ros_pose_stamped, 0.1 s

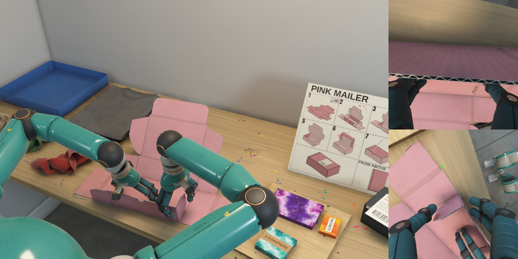R 480 -135 66, 7 0 -100, -92 39 -7, 61, tips 0 -40 146, 12 38 147, -12 39 146. L 504 37 21, 37 1 -93, -11 99 -3, 103, tips 0 61 146, 12 -60 146, -12 -59 147. Base. Camera -271 -629 954, 71 41 -57, 47 -88 -4
right_pose: {position: {x: 0.4800, y: -0.1348, z: 0.0661}, orientation: {x: -0.550, y: 0.834, z: -0.019, w: 0.031}}
right_gripper: {position: 0.0612}
right_thumb: {thumb_x: 0.0000, thumb_y: -0.0401, thumb_z: 0.1456}
right_index: {index_x: 0.0115, index_y: 0.0378, index_z: 0.1468}
right_middle: {middle_x: -0.0115, middle_y: 0.0387, middle_z: 0.1463}
left_pose: {position: {x: 0.5043, y: 0.0374, z: 0.0211}, orientation: {x: -0.059, y: 0.981, z: -0.006, w: 0.186}}
left_gripper: {position: 0.1035}
left_thumb: {thumb_x: 0.0000, thumb_y: 0.0609, thumb_z: 0.1455}
left_index: {index_x: 0.0115, index_y: -0.0599, index_z: 0.1465}
left_middle: {middle_x: -0.0115, middle_y: -0.0594, middle_z: 0.1467}
base: {forward: 0.0000, left: 0.0000, turn_left: 0.000}

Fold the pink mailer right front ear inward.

right_pose: {position: {x: 0.4834, y: -0.1392, z: 0.0944}, orientation: {x: -0.539, y: 0.842, z: -0.019, w: 0.035}}
right_gripper: {position: 0.0597}
right_thumb: {thumb_x: 0.0000, thumb_y: -0.0392, thumb_z: 0.1456}
right_index: {index_x: 0.0115, index_y: 0.0381, index_z: 0.1465}
right_middle: {middle_x: -0.0115, middle_y: 0.0388, middle_z: 0.1465}
left_pose: {position: {x: 0.5042, y: 0.0382, z: 0.0078}, orientation: {x: -0.058, y: 0.982, z: -0.004, w: 0.181}}
left_gripper: {position: 0.1045}
left_thumb: {thumb_x: 0.0000, thumb_y: 0.0597, thumb_z: 0.1456}
left_index: {index_x: 0.0115, index_y: -0.0637, index_z: 0.1461}
left_middle: {middle_x: -0.0115, middle_y: -0.0592, middle_z: 0.1466}
base: {forward: -0.0001, left: 0.0001, turn_left: 0.000}
